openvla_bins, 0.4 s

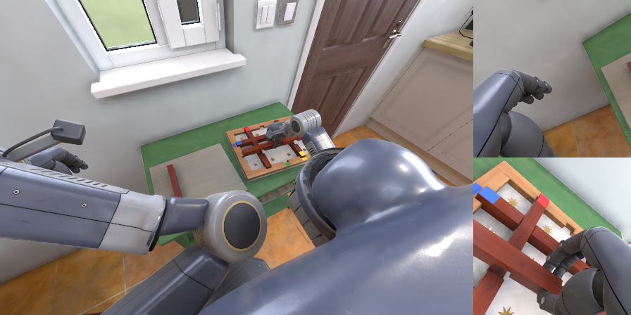R 161 -63 729, 3 59 80, -35 -75 57, 18, tips 15 31 124, 23 64 125, 6 64 125, -10 42 56, -22 42 51. L -324 58 347, 0 62 79, 58 64 -50, 96, tips 15 12 123, 21 -106 124, 4 -106 125, -13 -107 122, -28 -104 102. Base. Camera 1370, 0 -62 -79

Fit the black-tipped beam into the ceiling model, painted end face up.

129 133 136 127 128 129 10 128 128 128 128 128 128 128 128 128 128 128 128 128 128 128 128 128 128 128 128 128 255 128 128 128 128 128 128 128 128 128 128 128 128 128 128 128 128 128 128
